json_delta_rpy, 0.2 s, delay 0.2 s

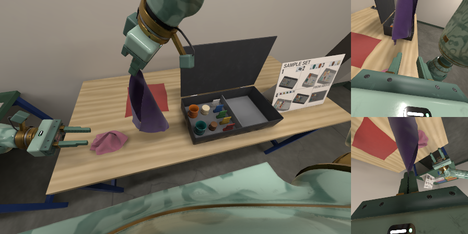R 421 21 423, 32 51 -80, -85 52 0, 2. L 377 253 223, -3 -94 -35, -100 3 1, 40. Base. Head -14 55. Camera 122 -17 605, 56 -14 -82, -24 -97 0

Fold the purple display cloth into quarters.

{"right": {"grip": 0.00}}
